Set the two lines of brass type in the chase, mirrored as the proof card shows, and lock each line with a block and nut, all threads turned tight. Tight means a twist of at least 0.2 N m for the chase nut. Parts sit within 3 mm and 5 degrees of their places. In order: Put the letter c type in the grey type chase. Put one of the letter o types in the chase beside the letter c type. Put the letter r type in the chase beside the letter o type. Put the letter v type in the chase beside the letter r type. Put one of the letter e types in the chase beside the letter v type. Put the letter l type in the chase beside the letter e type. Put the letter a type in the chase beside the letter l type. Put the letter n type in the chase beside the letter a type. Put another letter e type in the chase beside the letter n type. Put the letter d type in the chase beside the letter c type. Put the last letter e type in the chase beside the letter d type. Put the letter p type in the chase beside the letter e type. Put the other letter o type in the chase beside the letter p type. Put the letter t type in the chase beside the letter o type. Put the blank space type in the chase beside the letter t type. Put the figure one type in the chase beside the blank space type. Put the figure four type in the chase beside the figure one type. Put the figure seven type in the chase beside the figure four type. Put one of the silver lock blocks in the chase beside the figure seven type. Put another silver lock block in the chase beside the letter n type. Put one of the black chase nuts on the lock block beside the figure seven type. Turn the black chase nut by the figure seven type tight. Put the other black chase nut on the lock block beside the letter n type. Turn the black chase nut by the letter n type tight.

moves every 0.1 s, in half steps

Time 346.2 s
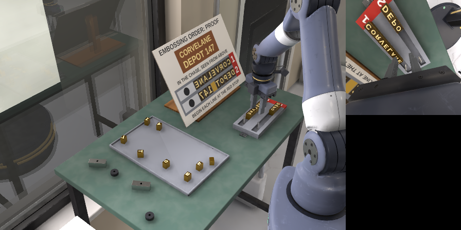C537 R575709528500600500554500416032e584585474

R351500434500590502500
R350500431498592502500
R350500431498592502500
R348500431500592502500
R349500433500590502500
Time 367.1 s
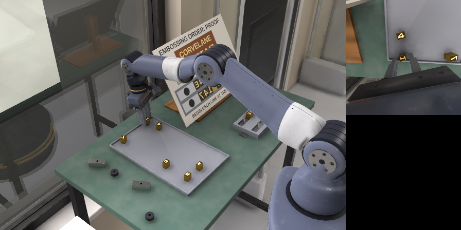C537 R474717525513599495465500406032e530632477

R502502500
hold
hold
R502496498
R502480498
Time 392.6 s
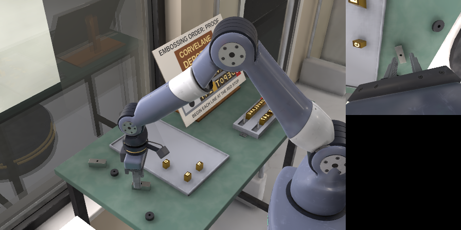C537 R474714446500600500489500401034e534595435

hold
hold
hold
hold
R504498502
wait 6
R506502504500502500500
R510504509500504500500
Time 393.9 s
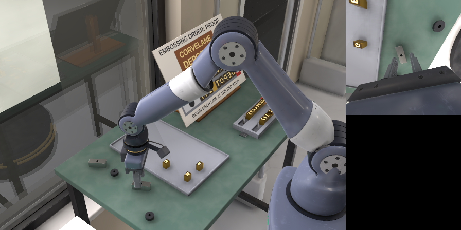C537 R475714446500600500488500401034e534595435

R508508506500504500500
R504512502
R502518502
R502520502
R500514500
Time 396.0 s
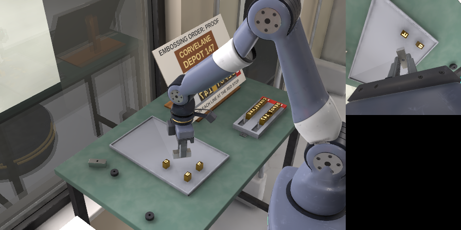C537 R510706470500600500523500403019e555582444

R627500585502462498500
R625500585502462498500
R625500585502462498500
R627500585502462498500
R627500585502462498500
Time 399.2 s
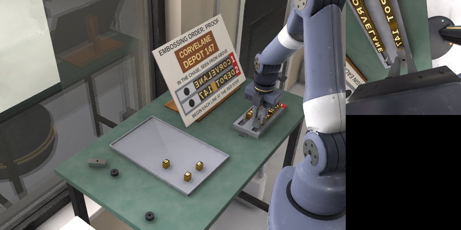C537 R574710514500600500579500438019e586581467

R500510500
R500510500
R500510500
R500512498
R500510498
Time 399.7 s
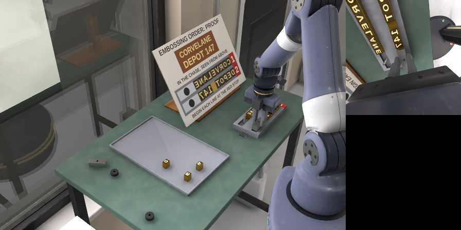C537 R574713514500600500579500438019e585583470

R500508498
R500506500
hold
R500504502500500500500
R500508500
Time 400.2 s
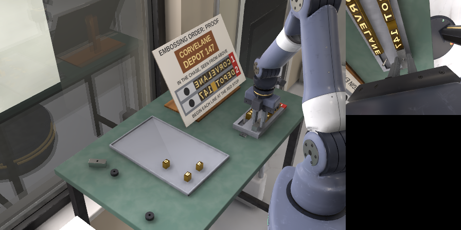C537 R574714514500600500579500438019e585583471

R500512500
R500512500
R500506500500500500510
R500502498500500500509
R500500498
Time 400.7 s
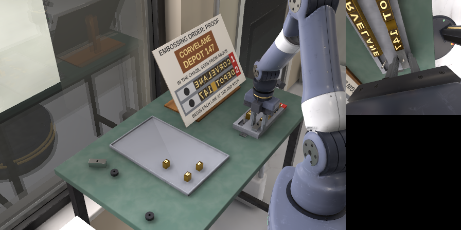C537 R574717514500600500579500438028e585585473

hold
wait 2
R500486500
R498470498500500500506
R482460493500504500500
R459458488500508500500
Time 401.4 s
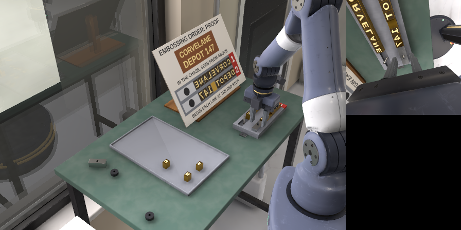C537 R573711514500600500578500437034e585582468

R417472475500516500500
R380490463500526500500
R358500456500530500500
R352500454500532502500
R350500454498532502500
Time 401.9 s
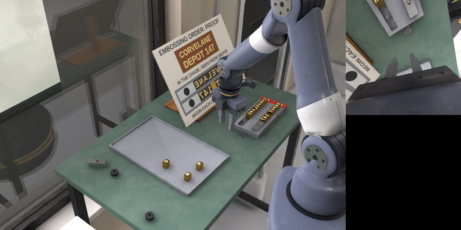C537 R541708504501600501561500421034e570582461

R350500454498532502500
R350500454500532502500
R350500454500532502500
R348500453500532502500
R350500456500532502500
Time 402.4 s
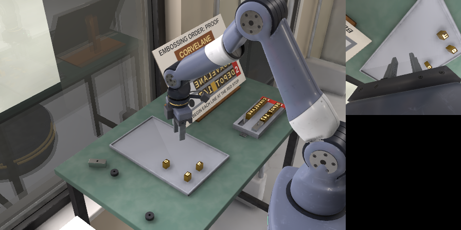C537 R500708491501600500535500406034e549590456

R350500456498532502500
R352500456498532502500
R352500456500532502500
R354500456500530502500
R366500458500528502500
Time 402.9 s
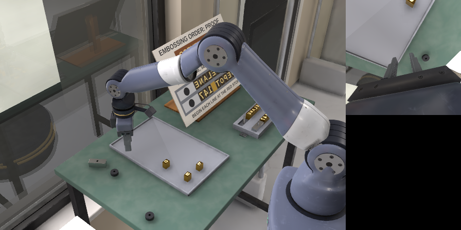C537 R459708479501600500506500400034e528608451

R382502463500526502500
R415514473500520502500
R447526485500512502500
R474526495
R492520500
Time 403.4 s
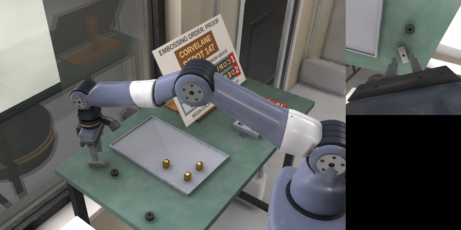C537 R439712472501600500490500401034e515628448

R500508500
hold
R502500500
hold
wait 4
R504496502
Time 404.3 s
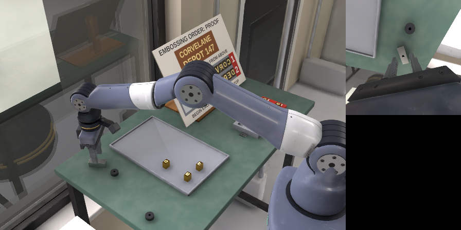C537 R438714472500600500490500400034e515629448

hold
hold
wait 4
R502502500
R500504500
R500510500500498502500
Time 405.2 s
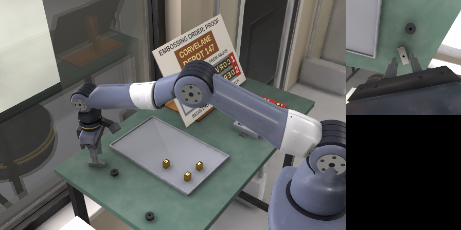C537 R438714472500600500490500400034e515629448

R502514498
R502518500
R502518500
R502514500
R502506500500500500479
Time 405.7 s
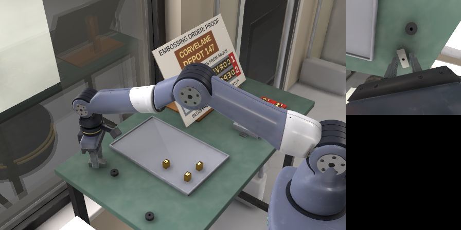C537 R438719472500600500491500400034e515631449

R502502500
hold
hold
R502496500
R502482500
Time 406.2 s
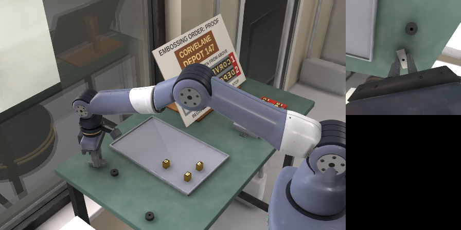C537 R438719472500600500491500400020e515631449

R508464502
R533444512500492500490
R567434526500484500500
R606450544500478500500
R635478554500470498500
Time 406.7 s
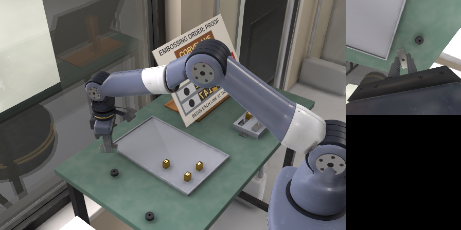C537 R452707478499600500502500400019e524612451

R651492561500466498500
R657496561500466498500
R659498563500464498500
R659500563500464498500
R659500563500464498500
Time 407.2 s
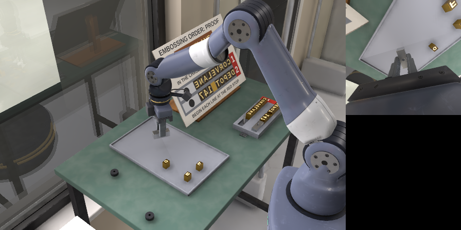C537 R490706493500600500531500405019e547592458

R661500563500464498500
R659498563502464498500
R659498563502464498500
R659500563500464498500
R655500563500466498500
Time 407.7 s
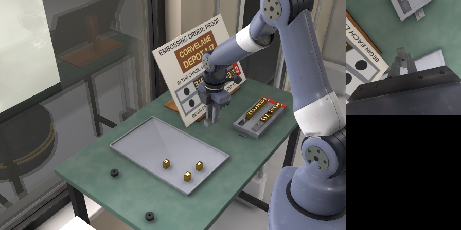C537 R537706512499600499564500423019e569584465

R635500554502470498500
R612500544502474498500
R574500530500482498500
R541502518500490498500
R518504509
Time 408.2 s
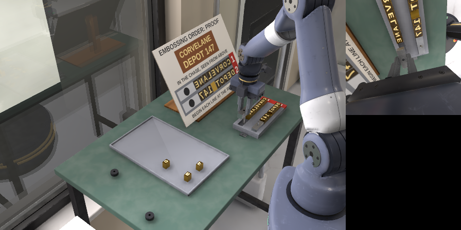C537 R562706522500600500578500438019e581583470

R506504504
hold
hold
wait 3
R498500498
hold
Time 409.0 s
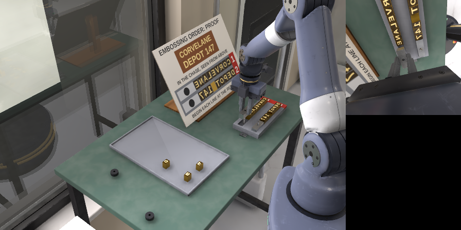C537 R563707523500600500579500438019e581584470

R498500498
hold
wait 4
R502500500
R502502500
R502506500
